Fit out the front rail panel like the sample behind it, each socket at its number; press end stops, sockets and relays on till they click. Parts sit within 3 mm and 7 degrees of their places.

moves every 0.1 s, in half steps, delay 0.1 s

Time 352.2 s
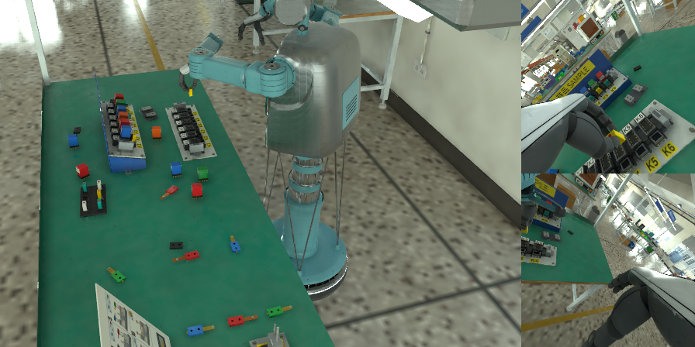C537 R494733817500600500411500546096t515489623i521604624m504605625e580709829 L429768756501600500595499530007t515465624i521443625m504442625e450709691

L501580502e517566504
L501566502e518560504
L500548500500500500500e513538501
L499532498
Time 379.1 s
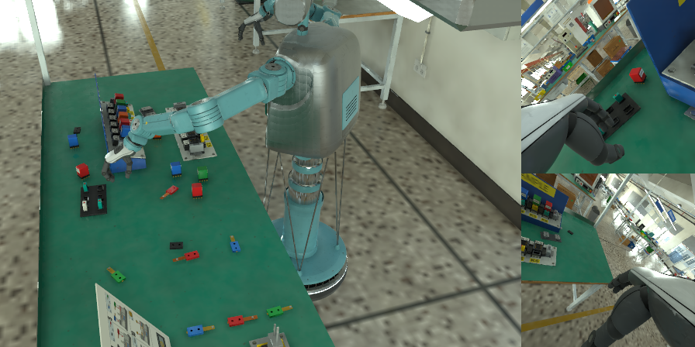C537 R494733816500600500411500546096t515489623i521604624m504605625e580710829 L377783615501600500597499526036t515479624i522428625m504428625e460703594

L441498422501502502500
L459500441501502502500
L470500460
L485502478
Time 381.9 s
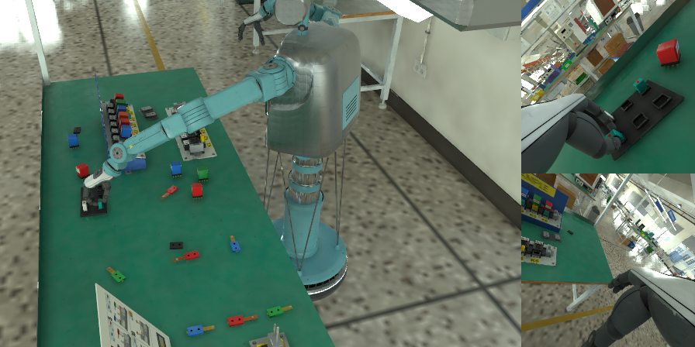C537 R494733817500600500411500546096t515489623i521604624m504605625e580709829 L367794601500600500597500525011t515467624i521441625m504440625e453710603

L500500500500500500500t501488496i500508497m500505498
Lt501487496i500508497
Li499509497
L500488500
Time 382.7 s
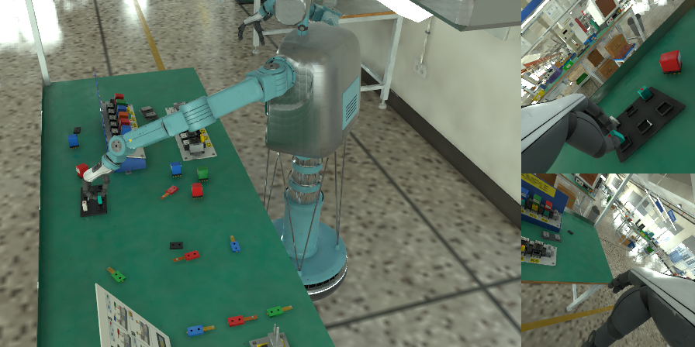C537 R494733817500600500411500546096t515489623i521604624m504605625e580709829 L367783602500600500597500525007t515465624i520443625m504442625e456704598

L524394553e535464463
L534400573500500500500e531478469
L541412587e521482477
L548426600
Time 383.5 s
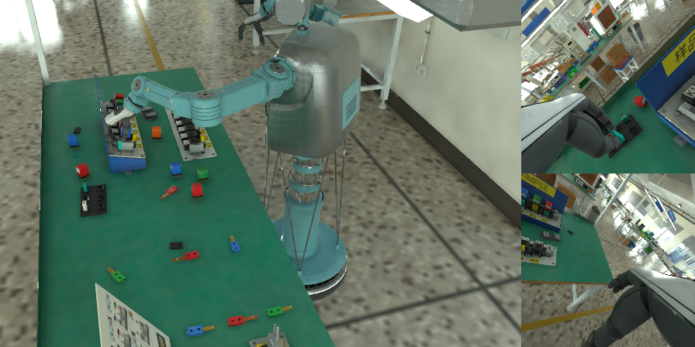C537 R494733817500600500411500546096t515489623i521604624m504605625e580710830 L385750639499600500597501526007t515465624i520443625m504442625e461696593

L556476622501498497500e459476543
L558482621e454472554
L558486621e454470564
L556492622e450470578
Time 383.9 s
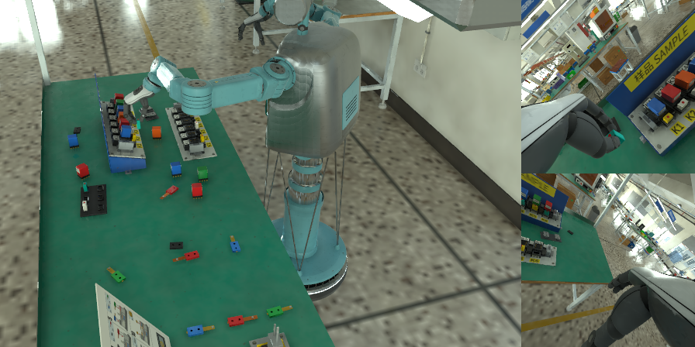C537 R494733817500600500411500546096t515489623i521604624m504605625e580709829 L397746664499600500596501527007t515465624i520443625m504442625e452690604

L556496622500498500500e448474590
L556502622e452480599
L558508621e459482607
L556516620e465490613
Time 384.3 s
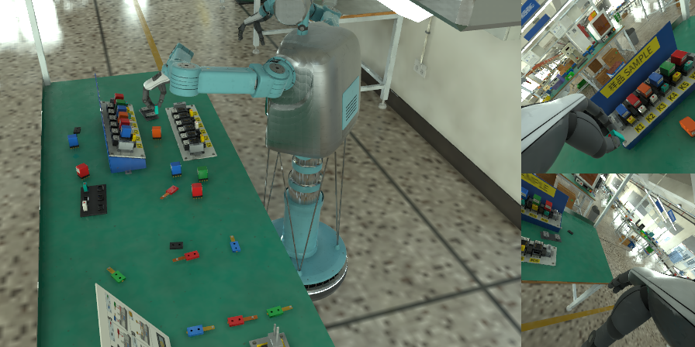C537 R494733817500600500411500546096t515489623i521604624m504605625e580710829 L409746690499600500596501528007t515465624i520443625m504442625e442686625

L555522618501498497500e473500623
L555528618e482508624
L554534616e492518627
L555548612e501528623
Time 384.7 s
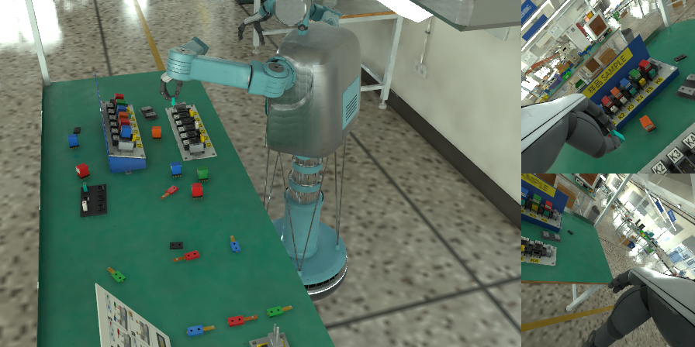C537 R494733817500600500411500546096t515489623i521604624m504605625e580710829 L421752715500600500596500529007t515465624i520443625m504442625e438687652

L551558607e511538622
L546570600e520544610
L541586587500498500500
L532594567
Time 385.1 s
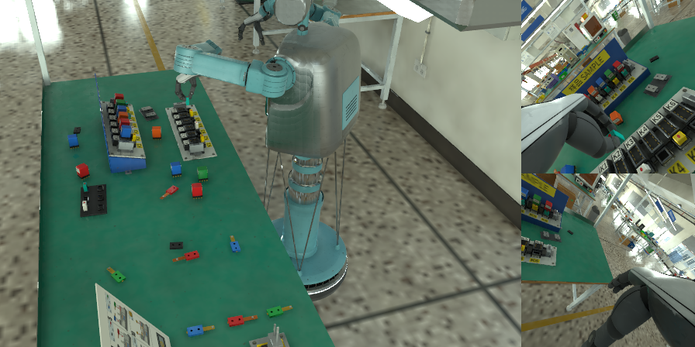C537 R494733817500600500411500546096t515489623i521604624m504605625e580709829 L431766736500600499595500530007t515465624i520443625m504442625e442697676

L521592544503500501500
L510578522
L503558507
L501536502
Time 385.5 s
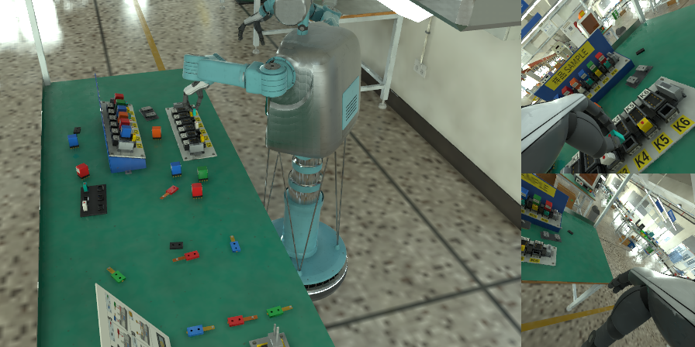C537 R494733816500600500411500546096t515489623i521604624m504605625e580709829 L434783743500600500595500530007t515465624i520443625m504442625e446708684

Le502502506
hold
hold
hold
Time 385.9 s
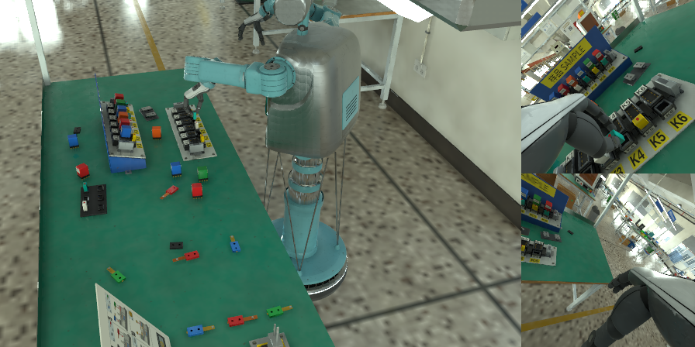C537 R494733817500600500411500546096t515489623i521604624m504605625e580710829 L434785743500600500595500530007t515465624i520443625m504442625e446708684

L496504500500498500500
L492510501500496500500
L494516500
L500520500
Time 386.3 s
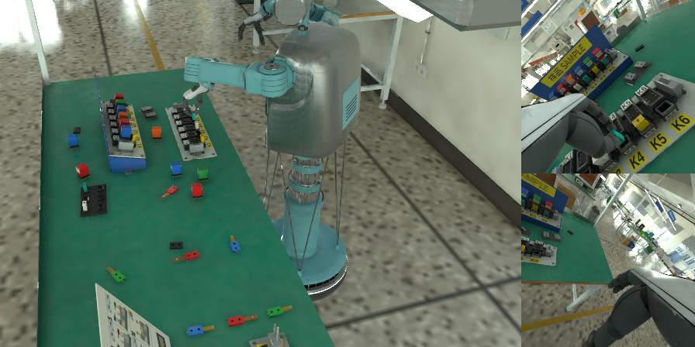C537 R494733817500600500411500546096t515489623i521604624m504605625e580710829 L433787743500600500595500532007t515465624i520443625m504442625e447710684

L502520499
L500516500
L500512500
L500510500
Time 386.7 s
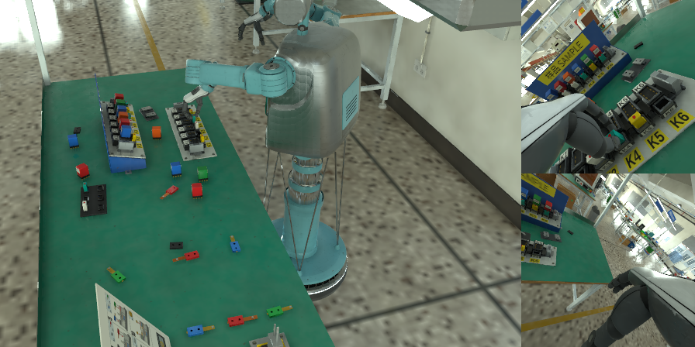C537 R494733817500600500411500546096t515489623i521604624m504605625e580710829 L433790743500600500595500532007t515465624i520443625m504442625e447711685

L500508500
hold
L500502500
hold
hold
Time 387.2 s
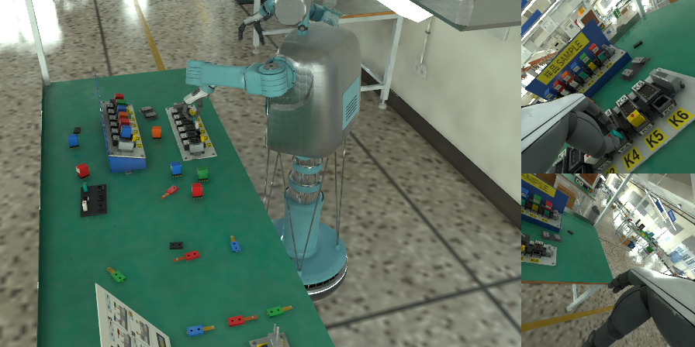C537 R494733816500600500411500546096t515489623i521604624m504605625e580710829 L433791743500600500595500532007t515465624i520443625m504442625e447713685

Lt500494499i500504499m500502500
L500500500t501500500i500501500m500501500
Lt500501500i500499500m500499500
Lt500502500i500498500m500498500
Lt500502500i500498500m500497500
Lt500502500i500497500m500497500
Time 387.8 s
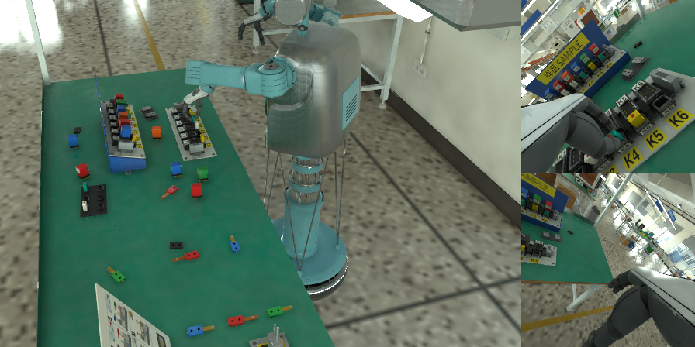C537 R494733817500600500411500546096t515489623i521604624m504605625e580710829 L433791743500600500595500532011t515467624i520441625m504440625e447713685

Lt500508500i500491500m500491500
Lt500514500i500485500m500486500
L500484500503498501500t500518500i500482500m500483500
L501460502i501486500m500486500
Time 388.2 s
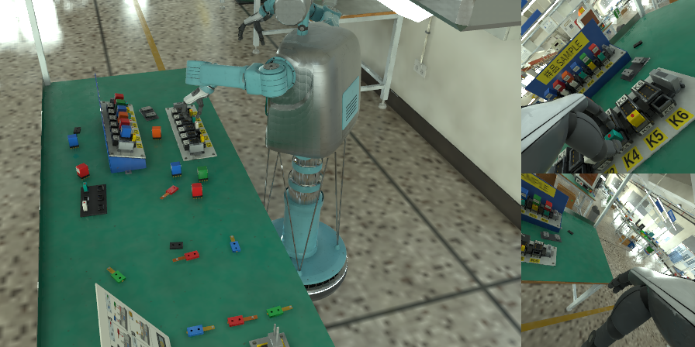C537 R494733817500600500411500546096t515489623i521604624m504605625e580710829 L433791743500600501595500532032t515477624i520430625m504429625e447712685

L501432497
L502412493e485442482
L504394482i500499500e483428472
L505382468499502498500e481424456
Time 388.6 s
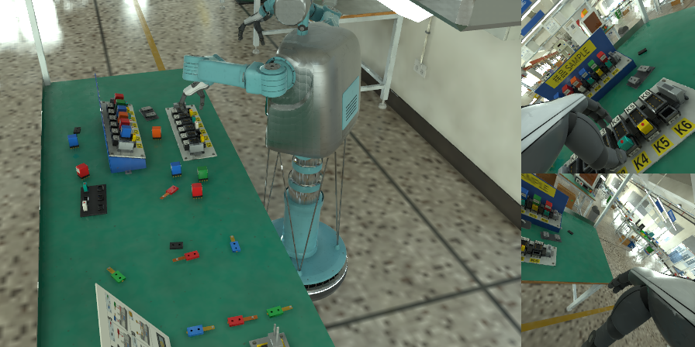C537 R494733817500600500411500546096t515489623i521604624m504605625e580710829 L433775742499600502595500532053t515487624i521419625m504418625e444701681

L504384447e479428439
L499396428e479434422
L490412410e483442408
L480428396498502501500e491436395
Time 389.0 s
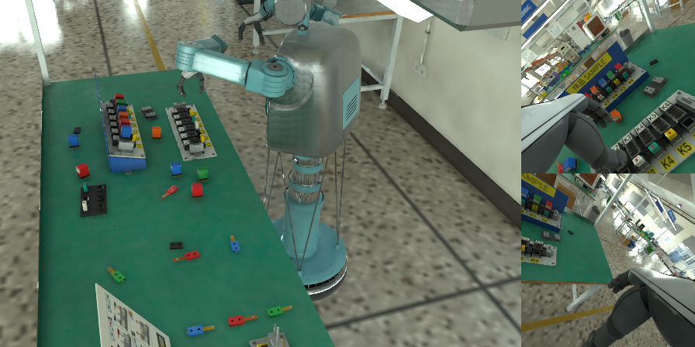C537 R494733817500600500411500546096t515489623i521604624m504605625e580709829 L433752730499600502595500531054t515487624i521419625m504418625e440687665

L472448385e499448383
L462466380e503474371
L451482380e510496366
L443494382e519508373
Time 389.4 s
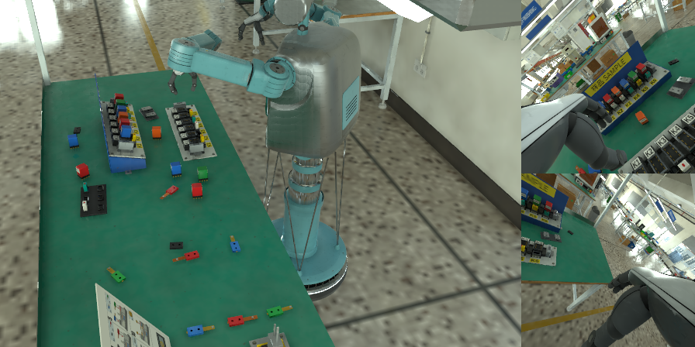C537 R494733817500600500411500546096t515489623i521604624m504605625e580709829 L426742706499600502595500530054t515487624i521419625m504418625e440680638

L438506386497502499500e527518379
L433512390e533532387
L430522394
L427528395
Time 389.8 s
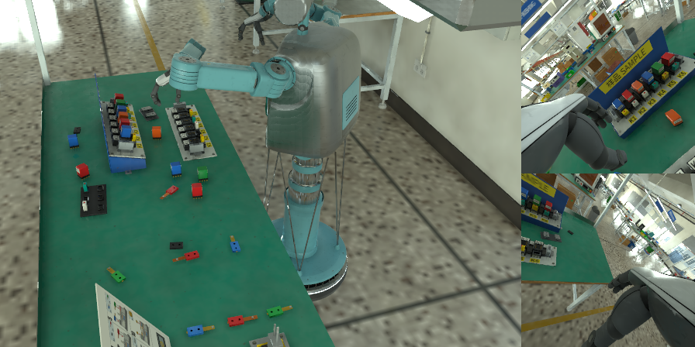C537 R494733817500600500411500546096t515489623i521604624m504605625e580710830 L413743682500600502596500529054t515487624i521419625m504418625e447686614

L424534400498502501500
L421536403
L420544406
L419548409e521520471
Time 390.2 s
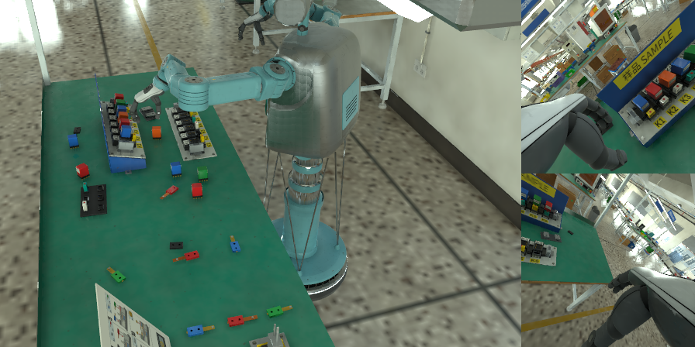C537 R494733817500600500411500546096t515489623i521604624m504605625e580710830 L397751661500600501596500528054t515487624i521419625m504418625e454694601

L419556415e511514485
L419560419501502502500e501514497
L422570422
L426576427
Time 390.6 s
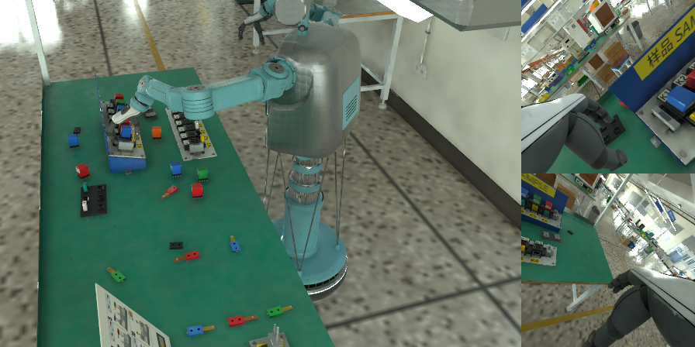C537 R494733817500600500411500546096t515489623i521604624m504605625e580710829 L380763642500600501596499528054t515487624i521419625m504418625e455697600

L438578442
L452574456
L469562473
L482546485
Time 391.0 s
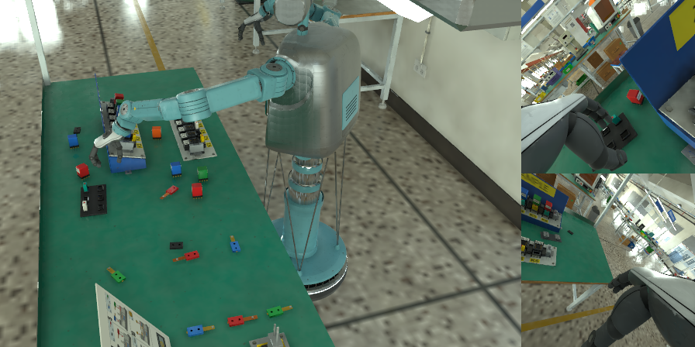C537 R494733817500600500411500546096t515489623i521604624m504605625e580710829 L369777631500600501596499528054t515487624i521419625m504418625e451701604

L492528495
hold
L500502500500502500500
hold
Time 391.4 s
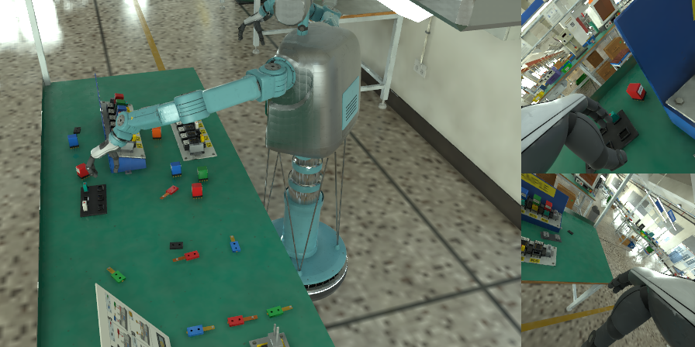C537 R494733817500600500411500546096t515489623i521604624m504605625e580710830 L366784629500600501596500528054t515487624i521419625m504418625e450704607

hold
B500502500
B499512501
B497527501
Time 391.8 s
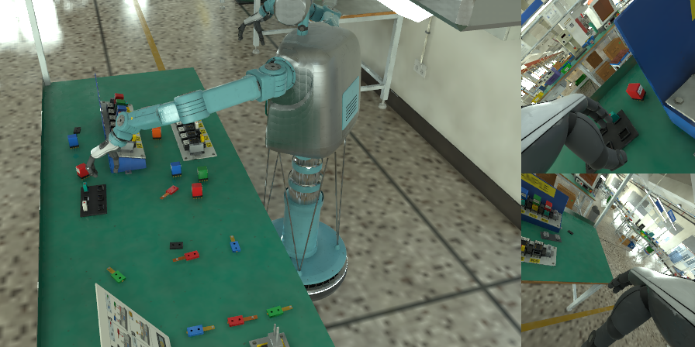C537 R494733816500600500411500546096t515489623i521604624m504605625e579710828 L366783628500600501596500527054t515487624i521419625m504418625e449704605

B495541501
L498504494 B495549502
B495551502
B495546501
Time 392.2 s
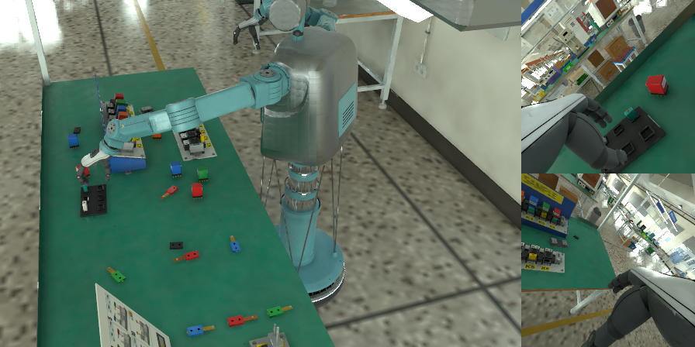C537 R486733798500600500411500546096t515489623i521604624m504605625e571710809 L360783610500600501596500527054t515487624i521419625m504418625e442704585

B496535501
B498520501
hold
hold
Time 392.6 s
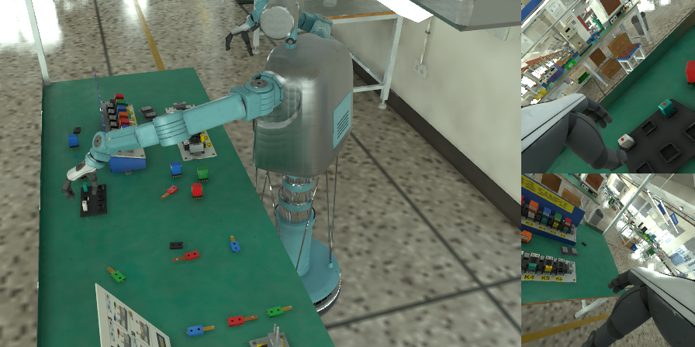C537 R481732785500600501411500546096t515489623i521604624m504605625e567710799 L355784596500600501596500527054t515487624i521419625m504418625e439704575

hold
hold
hold
hold
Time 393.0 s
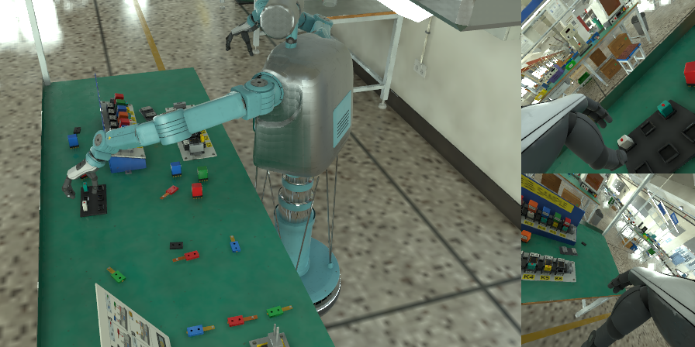C537 R481733786500600500411500546096t515489623i521604624m504605625e567710800 L355783597500600501596500527054t515487624i521419625m504418625e439704576

hold
L498518501500502500500t500494500i500505500m500505500
L494536500498504501500t500489500i500511500m500511500
L496544501t500496500i500502500m500501500
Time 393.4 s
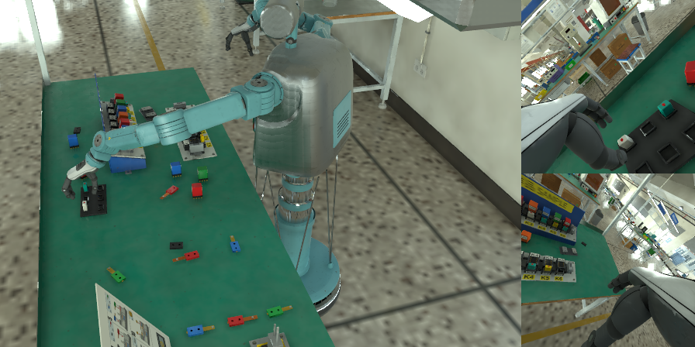C537 R481733786500600500411500546096t515489623i521604624m504605625e567710800 L355786597500600501596500527049t515485624i521421625m504421625e438705577

L499542503500502500500t501493499i500504499m500502499
L500530500t500499500i500503500m500503500
L500518500t500497500
hold
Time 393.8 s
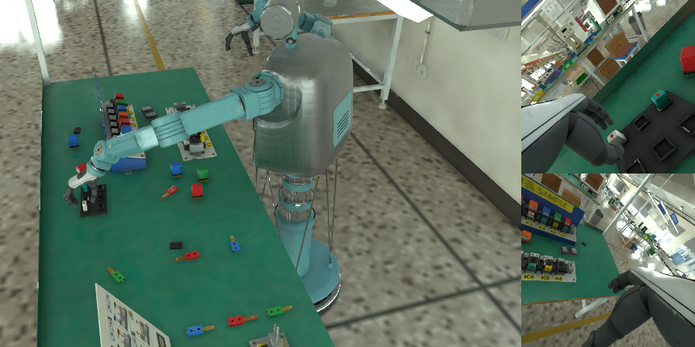C537 R481733786500600500411500546096t515489623i521604624m504605625e567710800 L354793598500600500597500525038t515478624i521427625m504424625e437708579

Lt500498500m501500500
Lt501492499i500505499m500502499
Lt500501500i500501500m500501500
Lt500496499i500504499m500503499
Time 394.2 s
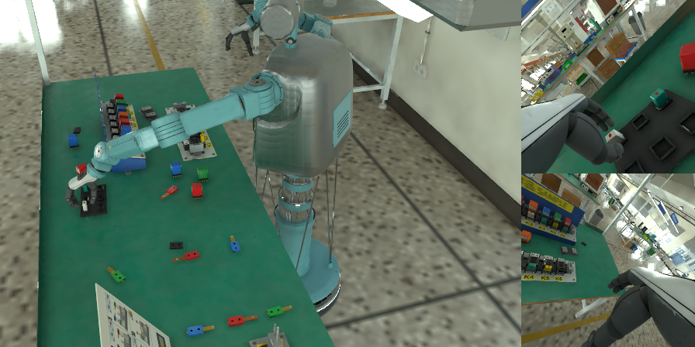C537 R481733786500600500411500546096t515489623i521604624m504605625e567710800 L354794597500600500597500525029t516474624i521431625m504429625e437709580

Lt499499501i500504501m500504501
L500502500t500492500i500510500m500510500
Lt500491501i500510501m500511501
L500502500t500491500i500506500m500505500
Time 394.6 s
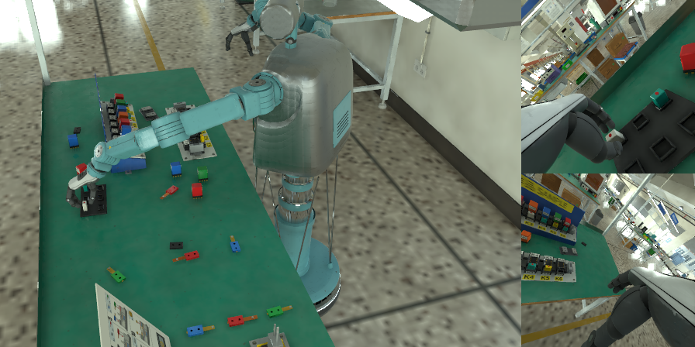C537 R481733786500600500411500546096t515489623i521604624m504605625e567710800 L354794597500600500597500525019t515471624i521438626m504435625e437709580

L500502500t500497500i500504500m500506500
Lt500501499i500503499m500501499
Lt500497499i500506498m500503499
Lt501490497i499508497m500503498
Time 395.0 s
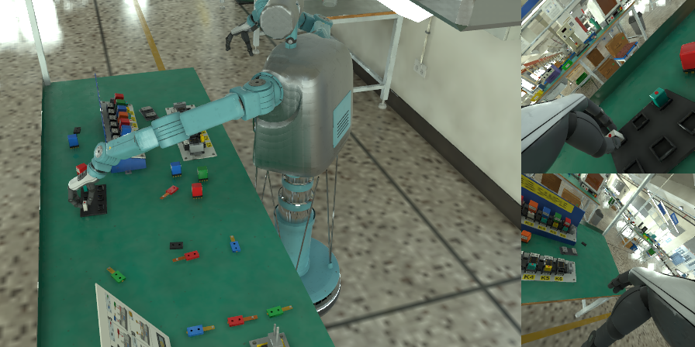C537 R481733786500600500411500546096t515489623i521604624m504605625e567710800 L354794597500600500597500525010t515467624i521442626m504441625e436709580

Lt501486496i499508497m500504498
hold
Li500509497
hold
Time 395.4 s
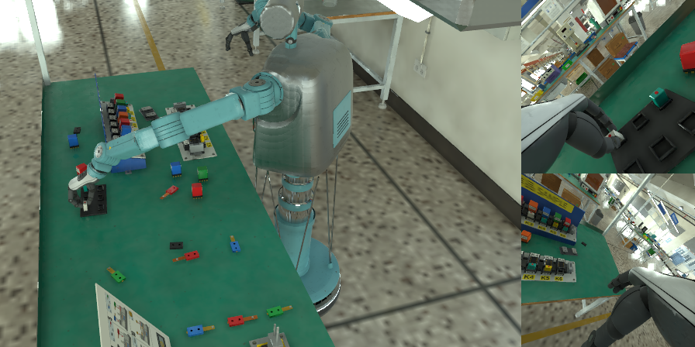C537 R481733786500600500411500546096t515489623i521604624m504605625e567710800 L354794597500600500597500525008t515465624i521443625m504442625e436709580

hold
hold
L503480501498500501500
L507460506
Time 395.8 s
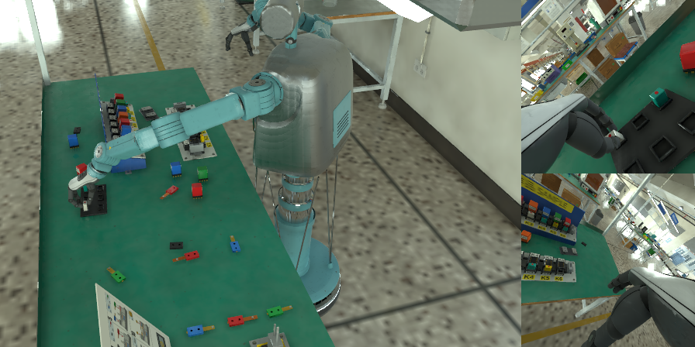C537 R481733786500600500411500546096t515489623i521604624m504605625e567710800 L354794597500600500597500525008t515465624i522444625m504442625e436709580

L530452523
L557458545
L580468564499500498500e520478469
L588476576e516482479
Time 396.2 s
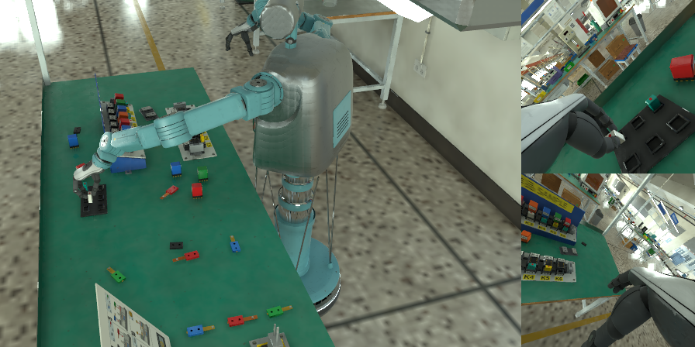C537 R481733786500600500411500546096t515489623i521604624m504605625e567710800 L363785604499600499597501525008t515465624i522444625m504442625e441703572

L592482581e508490488
L593486583502498499500e500496500
L592488585e489498515
L589488589499498498500
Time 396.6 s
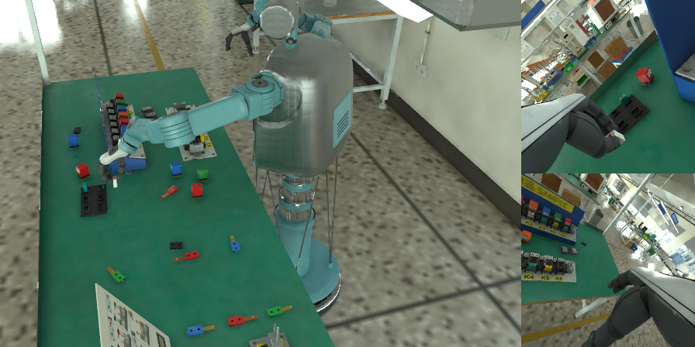C537 R481733786500600500411500546096t515489623i521604624m504605625e567710800 L382781621499600500596501526008t515465624i522444625m504442625e442702571

L587492589
L586494592
L584494594e459504569
L583496595499498498500e456502583
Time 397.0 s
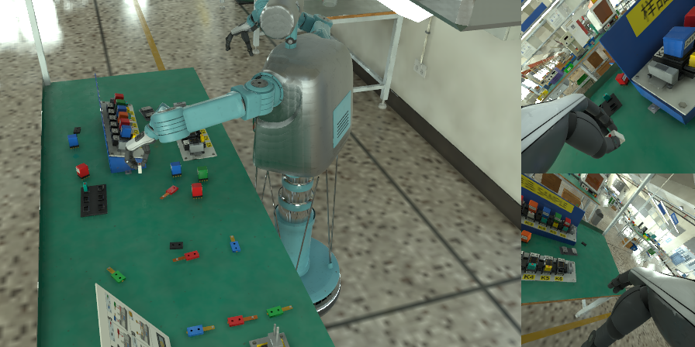C537 R481733786500600500411500546096t515489623i521604624m504605625e567710800 L400779640499600499596501527008t515465624i522444625m504442625e435703582

L579496597e458508595
L575496598e464514603
L574498601502498499500e471514616
L570498602
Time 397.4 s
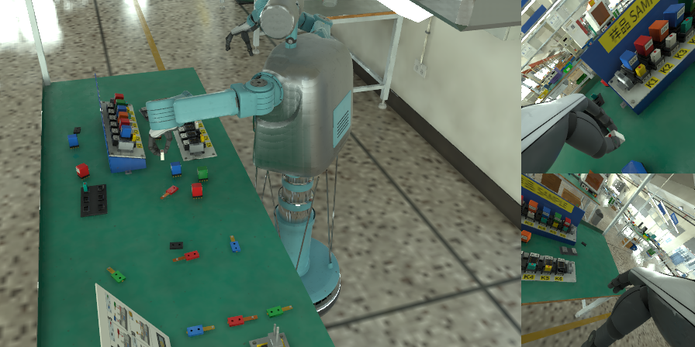C537 R481733786500600500411500546096t515489623i521604624m504605625e567710800 L417778660500600499596501528008t515465624i522444625m504442625e427705604

L567500605
L563502607499498498500e502522625
L558502609e513520627
L555504612e523514624
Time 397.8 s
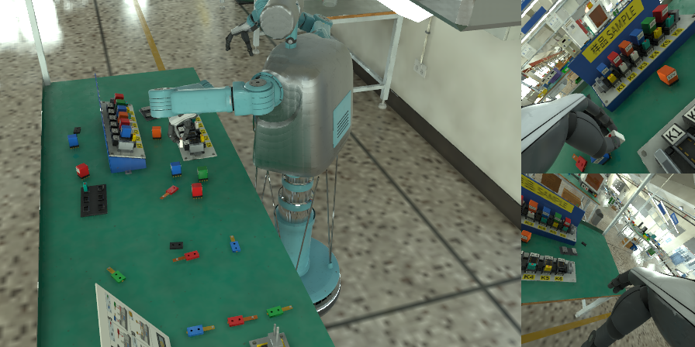C537 R481733786500600500411500546096t515489623i521604624m504605625e567710800 L429778680500600499596500529008t515465624i522444625m504442625e426708624

L549508614e534500624
L540510613t502488496m501504499e543498616
L527514601e546508594
L517520581502500499500e541518570
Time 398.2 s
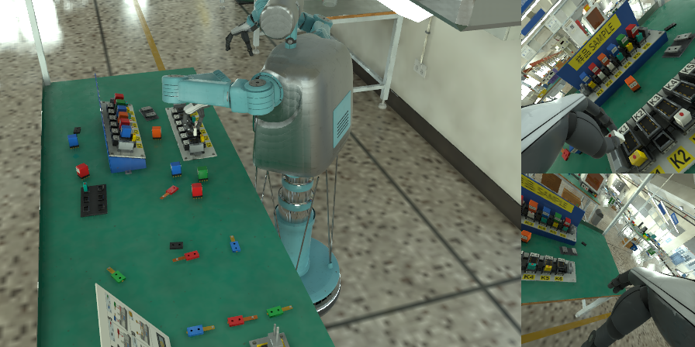C537 R481733786500600500411500546096t515489623i521604624m504605625e567710800 L441780706500600499595500530007t515465624i522444625m504442625e436710655

L506526551
L501530525e517528517
L498520507e508522504
Le502512499
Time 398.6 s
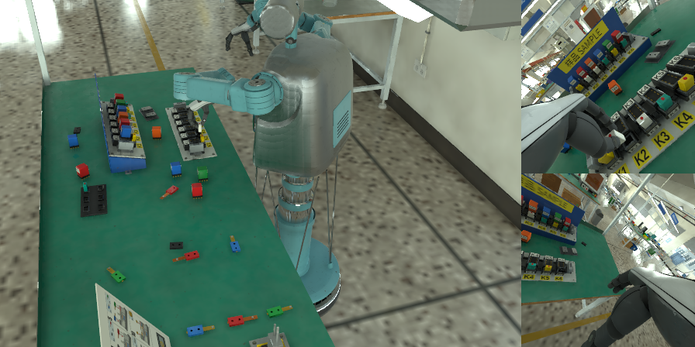C537 R481733786500600500411500546096t515489623i521604624m504605625e567709800 L442785716501600499595500530007t515465624i522444625m505442625e440715660

hold
hold
hold
L498500501500496500500
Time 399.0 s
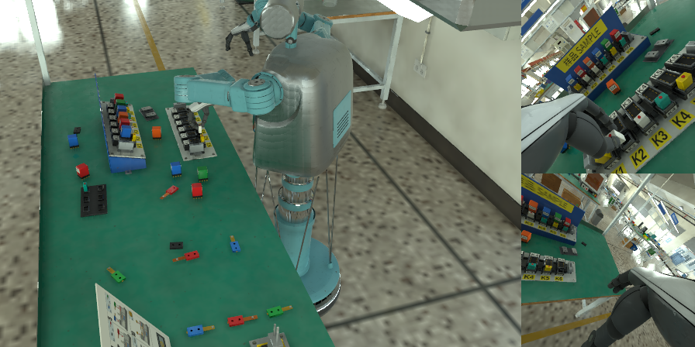C537 R481733786500600500411500546096t515489623i521604624m504605625e567709800 L442785716500600500595500530007t515465624i522444625m505442625e440716660

L497502503498492501500e507514506
L498504505498490501500e509522507
L496506506498490501500
L497512503e509520501
